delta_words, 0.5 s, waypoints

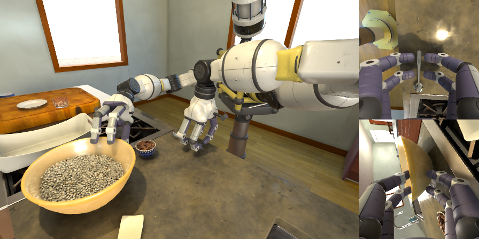R -256 365 545, -3 36 -93, 4 93 36, 43, tips 29 -33 235, 29 35 234, -29 35 234, -29 -35 234. L 90 453 701, -6 100 6, -63 0 -77, 25, tips 29 25 210, 29 -26 210, -29 -25 210, -29 26 210. Camera 466, 1 43 90, 100 -3 0

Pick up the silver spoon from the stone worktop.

R right 0 tipaway 0 close 9t500502500i500492500m500492500r500508501 L left 1 down 6 away 1 tipleft 1 close 1t500500499i500500500m500500500r500500500
